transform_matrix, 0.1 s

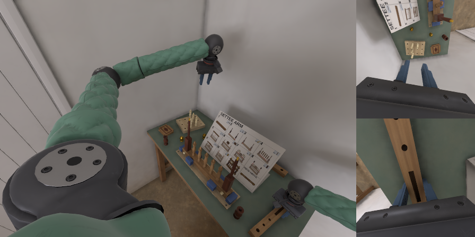R 685 -48 25, 0 0 -100, 22 98 0, 36. L 752 547 485, 14 23 -96, -85 53 0, 32. Base. Camera 123 69 834, 52 59 -62, 74 -67 -1
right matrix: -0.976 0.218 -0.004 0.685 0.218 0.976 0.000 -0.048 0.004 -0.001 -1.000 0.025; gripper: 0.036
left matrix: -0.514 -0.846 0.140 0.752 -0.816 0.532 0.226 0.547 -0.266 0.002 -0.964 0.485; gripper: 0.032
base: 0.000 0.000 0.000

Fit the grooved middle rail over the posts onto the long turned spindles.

right matrix: -0.976 0.218 0.002 0.685 0.218 0.976 -0.006 -0.048 -0.003 -0.006 -1.000 0.026; gripper: 0.000
left matrix: -0.514 -0.847 0.139 0.752 -0.816 0.532 0.226 0.547 -0.265 0.002 -0.964 0.485
